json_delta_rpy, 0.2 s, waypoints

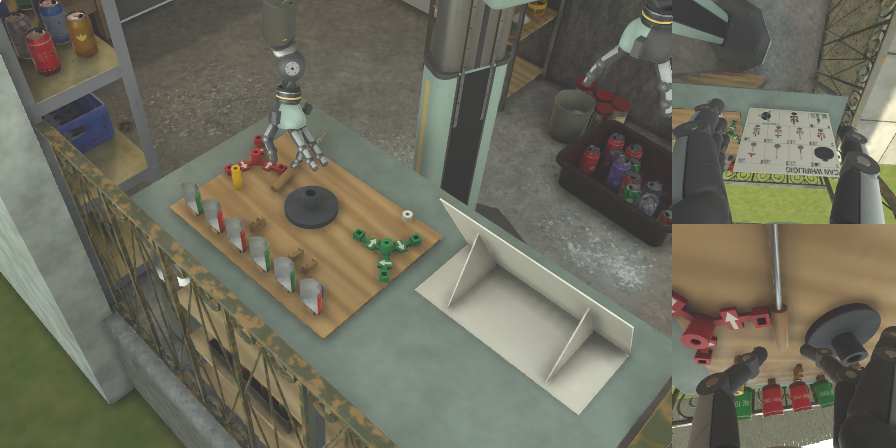R 23 -593 75, 34 -25 -91, 78 61 12, 37, tips 0 -29 145, 23 103 129, 0 26 147, -23 103 129. L 481 -48 448, 0 0 -100, 93 37 0, 126, tips 0 76 145, 23 -74 147, 0 -74 147, -23 -74 147. Camera 1229 -950 1232, -62 25 -75, 38 92 0

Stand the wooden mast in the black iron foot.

{"right": {"position": {"x": -0.7, "y": 0.3, "z": -12.7}, "rotation": {"roll": -2.4, "pitch": -2.2, "yaw": -2.4}, "grip": 0.29, "thumb": {"thumb_x": 0.0, "thumb_y": -0.1, "thumb_z": -0.1}, "index": {"index_x": 0.0, "index_y": -0.5, "index_z": -0.1}, "middle": {"middle_x": 0.0, "middle_y": -0.1, "middle_z": -0.1}, "ring": {"ring_x": 0.0, "ring_y": -0.5, "ring_z": -0.1}}, "left": {"position": {"x": 0.2, "y": -0.1, "z": 0.1}, "rotation": {"roll": 0.0, "pitch": 0.0, "yaw": 0.1}}}
